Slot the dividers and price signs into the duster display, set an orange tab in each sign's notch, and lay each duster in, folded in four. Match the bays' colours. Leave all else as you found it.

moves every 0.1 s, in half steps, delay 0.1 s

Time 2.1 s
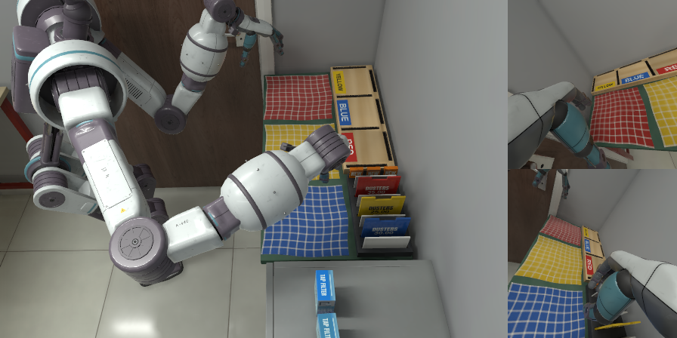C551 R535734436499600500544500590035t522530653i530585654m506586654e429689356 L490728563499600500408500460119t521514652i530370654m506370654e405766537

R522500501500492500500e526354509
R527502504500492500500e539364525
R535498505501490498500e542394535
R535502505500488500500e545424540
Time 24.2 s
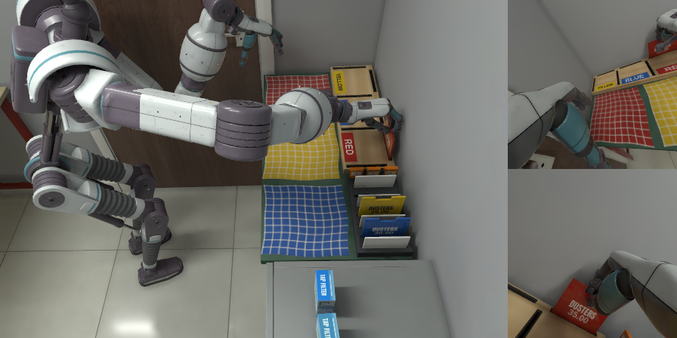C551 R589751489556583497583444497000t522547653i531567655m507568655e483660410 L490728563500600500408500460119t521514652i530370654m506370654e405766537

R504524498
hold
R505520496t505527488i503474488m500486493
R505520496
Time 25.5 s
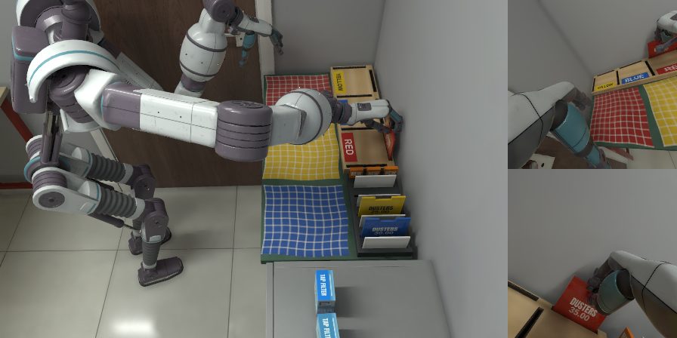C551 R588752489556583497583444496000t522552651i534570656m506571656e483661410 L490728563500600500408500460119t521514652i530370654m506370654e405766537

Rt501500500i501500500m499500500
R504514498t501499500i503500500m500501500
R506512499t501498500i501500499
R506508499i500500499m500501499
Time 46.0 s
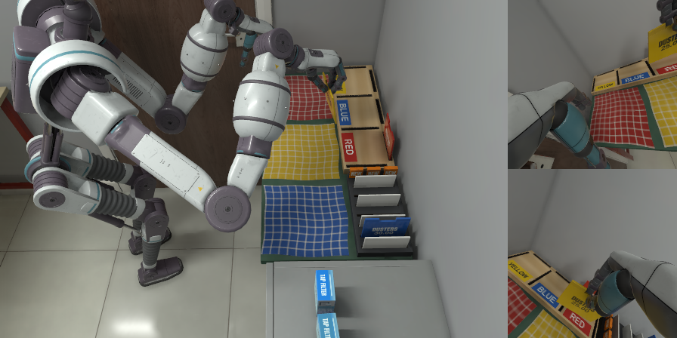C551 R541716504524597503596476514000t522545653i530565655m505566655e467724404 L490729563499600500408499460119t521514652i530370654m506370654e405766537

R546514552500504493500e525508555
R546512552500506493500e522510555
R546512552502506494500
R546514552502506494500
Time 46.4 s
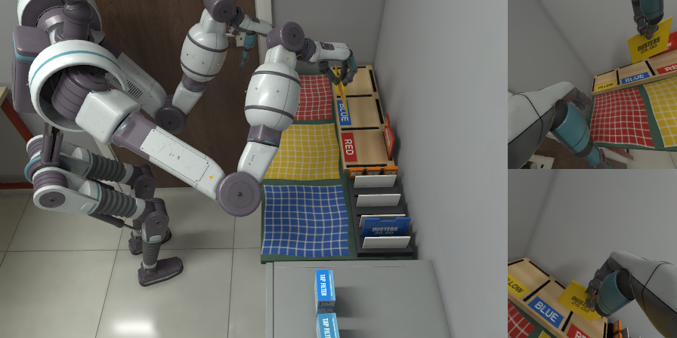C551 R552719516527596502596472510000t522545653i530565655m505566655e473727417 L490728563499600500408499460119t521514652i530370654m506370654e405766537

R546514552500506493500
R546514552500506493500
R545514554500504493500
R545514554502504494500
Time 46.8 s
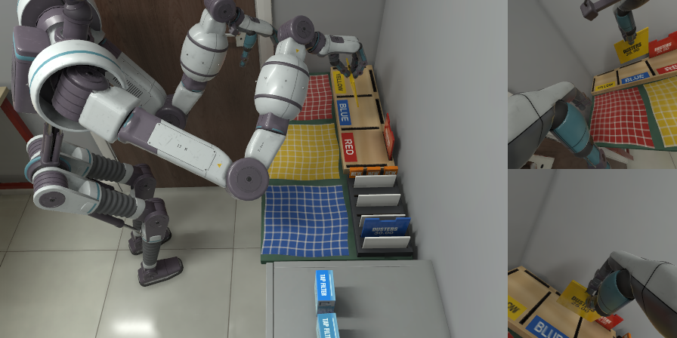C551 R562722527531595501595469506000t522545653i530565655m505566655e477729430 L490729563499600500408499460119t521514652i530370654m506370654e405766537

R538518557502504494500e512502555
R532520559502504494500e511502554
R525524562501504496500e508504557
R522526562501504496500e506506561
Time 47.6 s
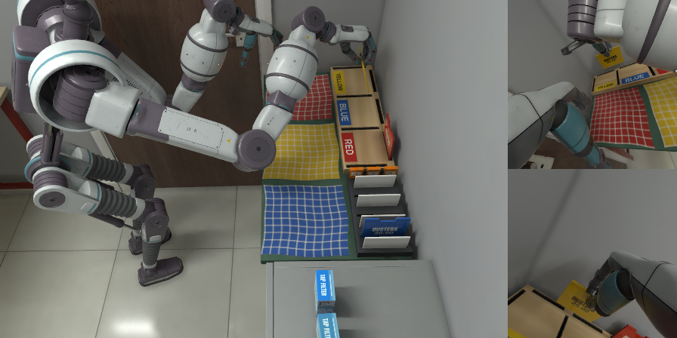C551 R575731553536593500593464500000t522545653i530565655m505566655e481730457 L490729563499600500408499460119t521514652i530370654m506370654e405766537

R522528562
R521532557502502497500
R522532545502502497500
R520534534
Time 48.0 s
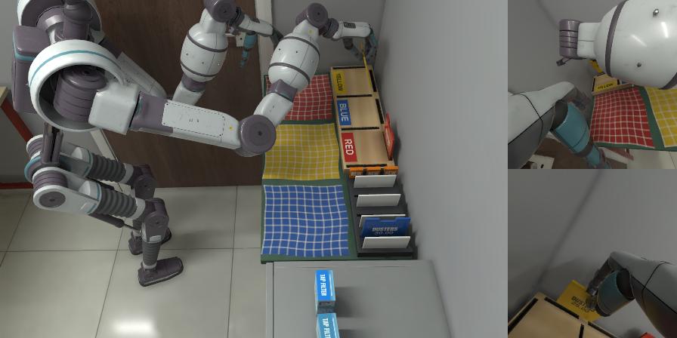C551 R580737567537593499593463498000t522545653i530565655m505566655e481729471 L490729563499600500408499460119t521514652i530370654m506370654e405766537

R518530520
R513524509t501516495
R508512503
hold
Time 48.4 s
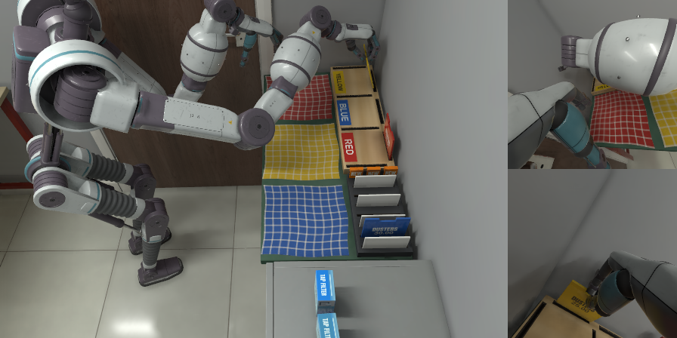C551 R584743572537593499593463497000t522545653i530565655m505566655e480730477 L490729563499600500408499460119t521514652i530370654m506370654e405766537

hold
R498500499
hold
hold
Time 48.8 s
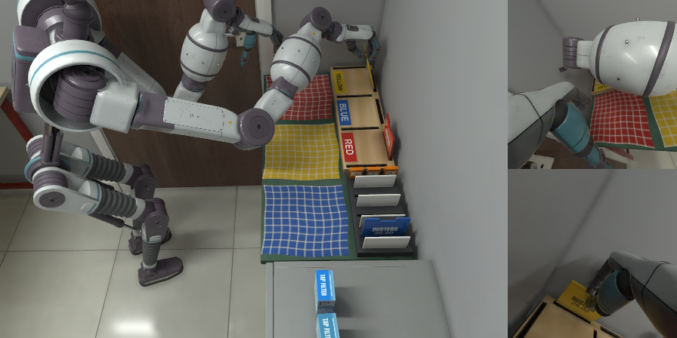C551 R584744572537593499593463497000t521546653i530565655m505566655e480730477 L490729563499600500408499460119t521514652i530370654m506370654e405766537

hold
R502502501
R503504500500502500500
R503504500
R502504501e503494500
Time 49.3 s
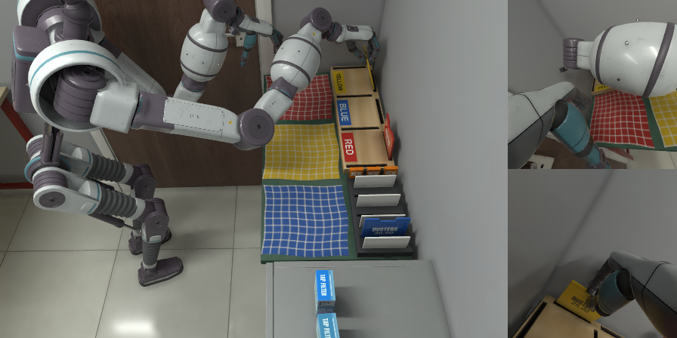C551 R584744572537593499593463497000t521546653i530565655m505566655e480730477 L490729563499600500408499460119t521514652i530370654m506370654e405766537

R502504501
R503504500
hold
R501504498
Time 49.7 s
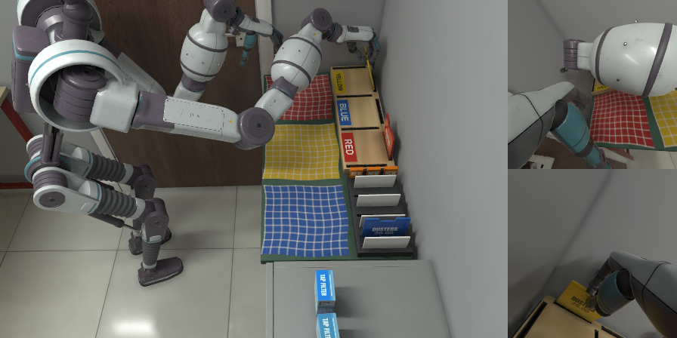C551 R585745572537593499593462497000t521546653i530565655m505566655e480730477 L490729563499600500408499460119t521514652i530370654m506370654e405766537

R501504498
R500506500
R500504500
hold
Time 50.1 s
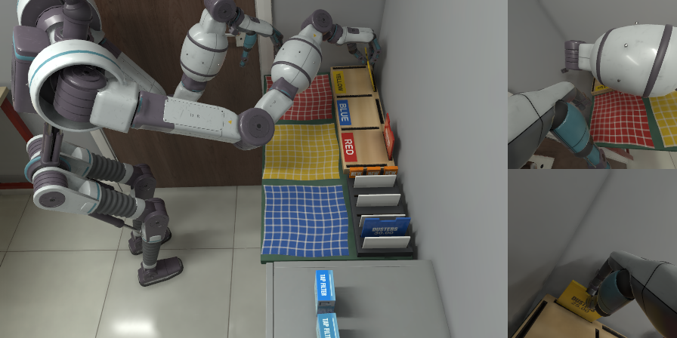C551 R585746572537593499593463496000t521546653i530565655m505566655e480730477 L490729563499600500408499460119t521514652i530370654m506370654e405766537

R500500500
hold
R500500500
hold
R502500501500500497500t501515495i500491497
R504500501499500494500t501514495i500492497
R506500499499500492500t501513496
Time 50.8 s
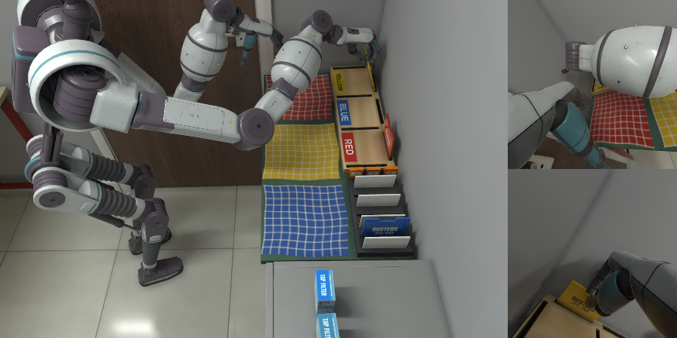C551 R585747572538592499592462497000t521546653i530566655m505566655e480730477 L490729563499600500408499460119t521514652i530370654m506370654e405766537

R506500499500500490500t500512496
R506500499500500490500i499492497
R506502499499500492500
R507502500499500492500
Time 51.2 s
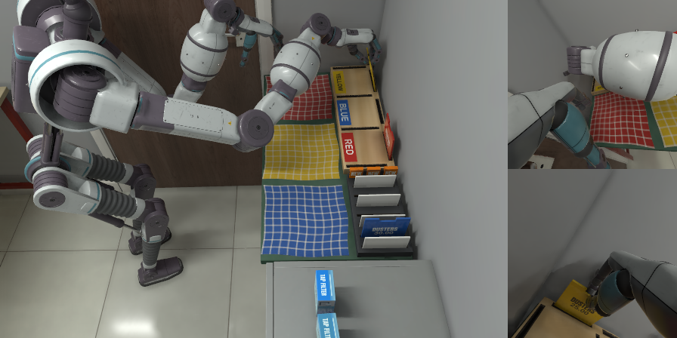C551 R587747572544590498590456497000t521545653i530566655m505566655e479731476 L490729563499600500408499460119t521514652i530370654m506370654e405766537

R507502500500500490500
R507502500500500490500
R507504500501500491500
R507504500501500491500t501511497
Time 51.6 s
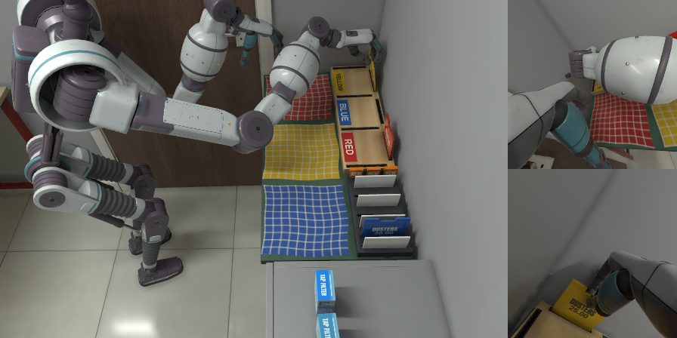C551 R588747572550587498587450497000t521546653i530566655m505566655e479732476 L490729563499600500408499460119t521514652i530370654m506370654e405766537

R507504500500500490500
R507504500499500492500
R507506500499500492500
R507506500500500490500
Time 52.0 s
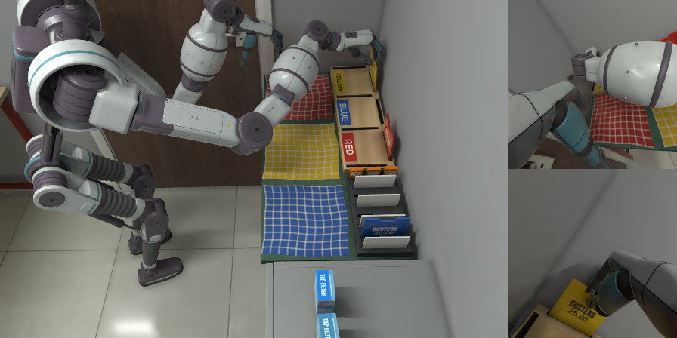C551 R590747572555584498584445497001t521546653i530567655m505567656e478733475 L490729563499600500408499460119t521514652i530370654m506370654e405766537

R506506499500500490500
R506504499499500492500
hold
hold
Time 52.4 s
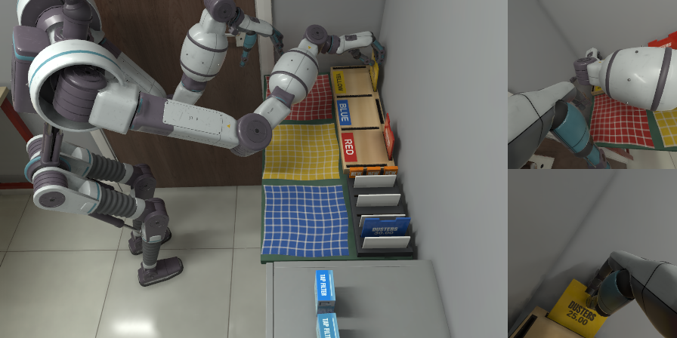C551 R591748572560580497580440497002t521545653i530567655m505567656e478734475 L490729563499600500408499460119t521514652i530370654m506370654e405766537

R500500500501500498500
hold
hold
hold
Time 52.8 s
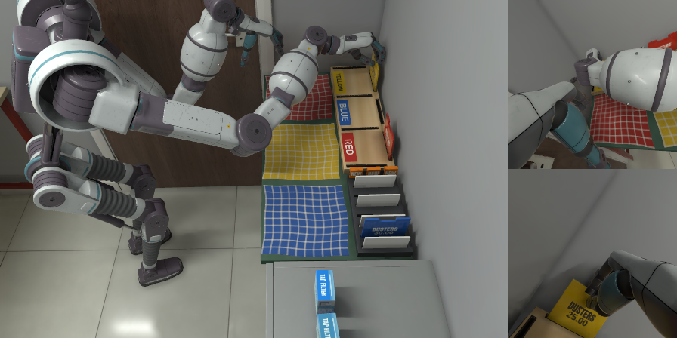C551 R591748572560580498580440497002t521545653i530567655m505567656e478734475 L490729563499600500408499460119t521514652i530370654m506370654e405766537

hold
R501500498
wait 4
R500502500
R500504500
R500506500
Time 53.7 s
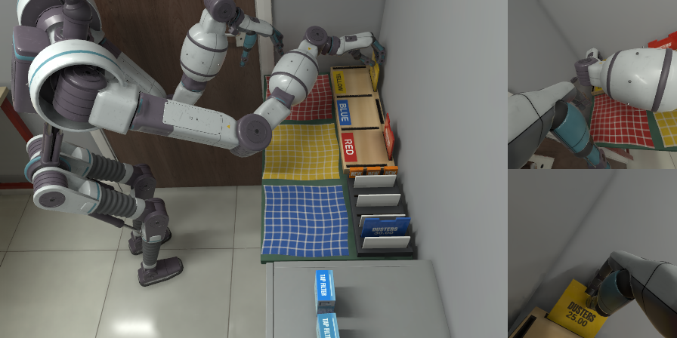C551 R592749572560580498580440497002t521545653i530567655m505567655e478735475 L490729563499600500408499460119t521514652i530370654m506370654e405766537

R500506500
R500506500
R500506500
R500506500
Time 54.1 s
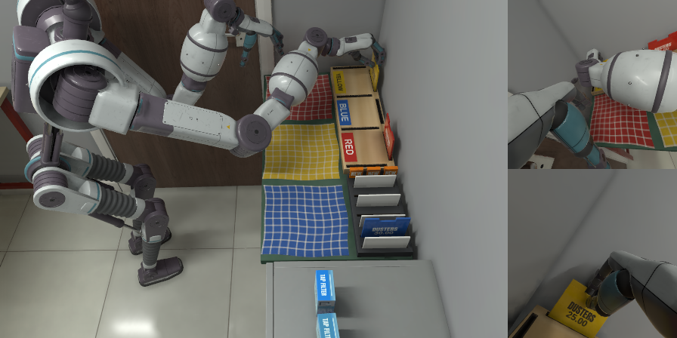C551 R592750572560580498580440497002t521545653i530567655m505567655e477735475 L490729563499600500408499460119t521514652i530370654m506370654e405766537

R500506500
R501506498
R501508498
R501510498
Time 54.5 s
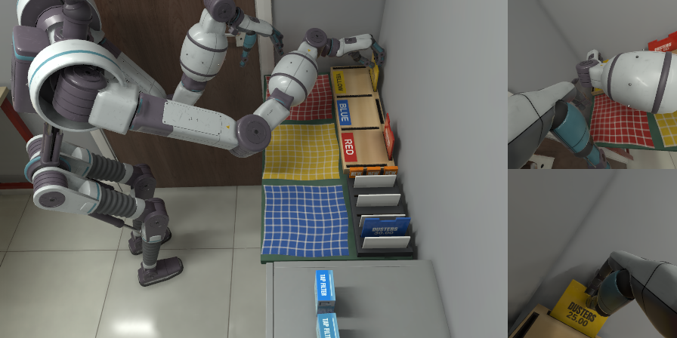C551 R591751572560580498580440497002t521545653i530567655m505567655e477735475 L490728563500600500408499460119t521514652i530370654m506370654e405766537

R500500500
R501500498
hold
hold
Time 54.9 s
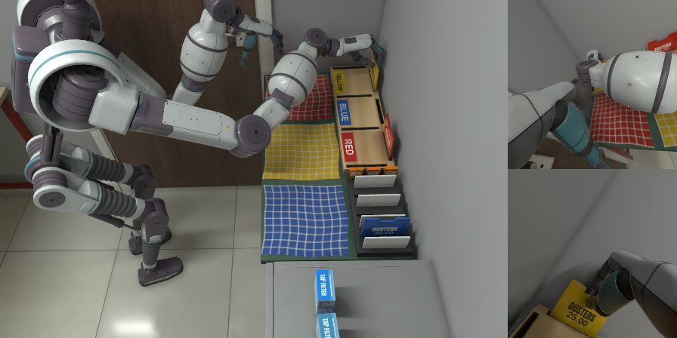C551 R591751572560580498580440497002t521545653i530567655m505567655e477735475 L490729563499600500408499460119t521514652i530370654m506370654e405766537

hold
Rt502512496i500492497
R503502500t502511497
Rt501505499i500497499m500497499
R501502498t499500500i499500500m500501500
Rt500499500i499501500
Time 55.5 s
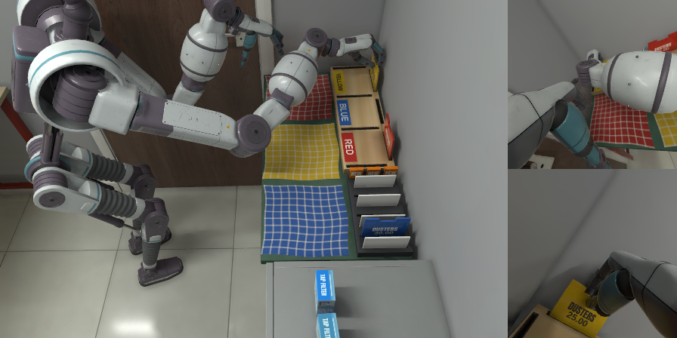C551 R592751572560580498580440497002t521544653i530567655m505567656e477735475 L490728563499600500408499460119t521514652i530370654m506370654e405766537

hold
Rt500499500i500501500m500501500
Rt500498500i500502500m500502500
Rt500496500i500504500m500504500
Rt500496500i500503500m500504500
Rm500505500
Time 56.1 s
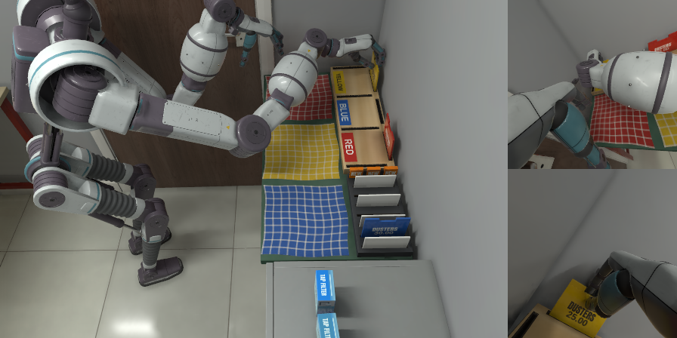C551 R591751572560580498580439497008t521541653i529570656m505569655e477736475 L490729563499600500408499460119t521514652i530370654m506370654e405766537

Rt500500499
Rt500502500m500506501
Rt500503500
Rt500503500m499506502
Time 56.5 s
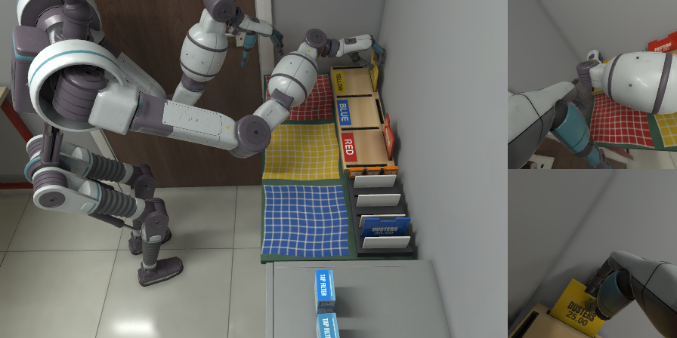C551 R591751572561580497580439497011t521540653i529572656m506570654e477736475 L490728563499600500408499460119t521514652i530370654m506370654e405766537

R502498501m499507503
hold
hold
R503490500m500507503
R502482501
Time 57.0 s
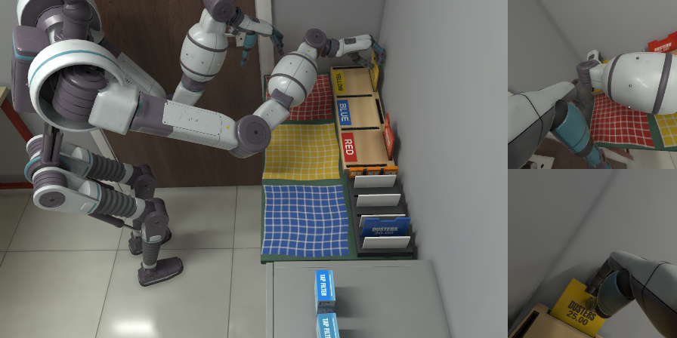C551 R591751572560580497580439497009t521542653i529572656m505571654e477736475 L490728563499600500408499460119t521514652i530370654m506370654e405766537

R502476501
R502478501
R503478500m499506502
R503478500
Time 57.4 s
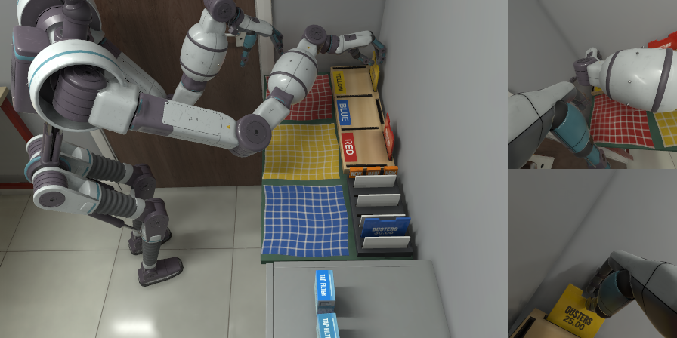C551 R591747572560580497580440497010t521542653i529572656m505573656e477735475 L490728563500600500408499460119t521514652i530370654m506370654e405766537

R502478501m499505502
R502480501
R502486501
hold
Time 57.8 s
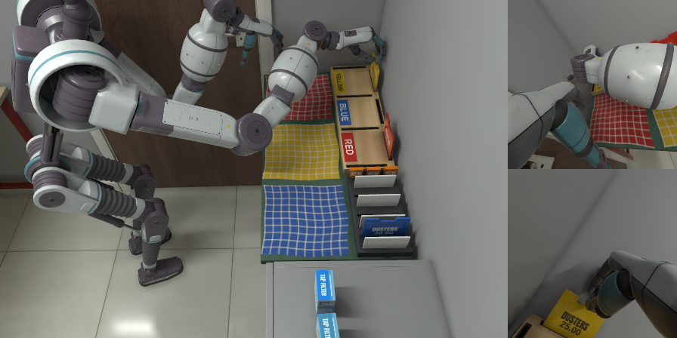C551 R591743572560580498580440497010t521542653i529572656m505573656e478734475 L490728563499600500408499460119t521514652i530370654m506370654e405766537

R503496500m500504501
hold
R501496498
R493490493500498503500t500496500i500506499m500510500
R484482484501498506500t500493500i500509499m501514499
R471472472501496508500t500493500m501513498e506496460
